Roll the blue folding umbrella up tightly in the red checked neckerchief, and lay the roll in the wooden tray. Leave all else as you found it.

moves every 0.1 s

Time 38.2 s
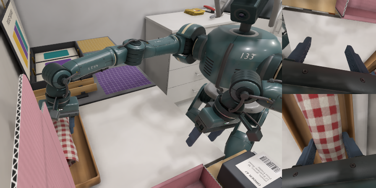C535 R430624364485599492411483459056e491574422 L542610344473596511411479460075e626571313

R500528500
R501524499500501501500
R501514500
R500505501500500500510
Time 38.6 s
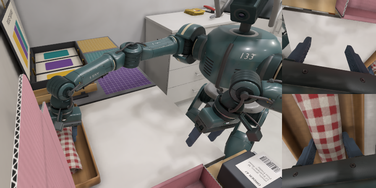C535 R430633364484598493410482459056e488578425 L542610344473596511411479460075e626571313

R500500500500500500509
hold
R500500500
hold
hold
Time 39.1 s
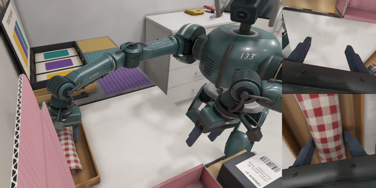C535 R430633364484598493410482459065e488578425 L542610344473596511411479460075e626571313

R501489501
R503477502
R507466504
R511463506
